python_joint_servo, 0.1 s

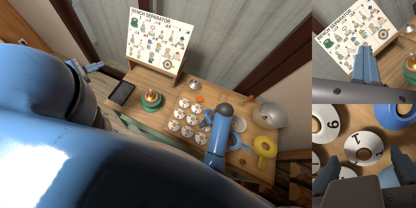R joints -8 4 100 0 -104 -36, 453 -163 71, 0 0 -100, 70 -72 0, 88. L joints 82 5 142 93 -107 103, 323 410 453, 92 -33 -21, -39 -63 -67, 0. Torso joints 687. Base. Camera 86 28 852, 40 20 -90, 45 -89 0
right.servo_j([-0.141, 0.065, 1.754, 0.001, -1.822, -0.633])
right.gripper.move(0.088)
left.servo_j([1.431, 0.090, 2.483, 1.628, -1.864, 1.798])
left.gripper.move(0.000)
torso.move(0.687)
base.move(0.000, 0.000, 0.000)

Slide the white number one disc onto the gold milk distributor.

right.servo_j([-0.141, 0.060, 1.706, 0.001, -1.768, -0.633])
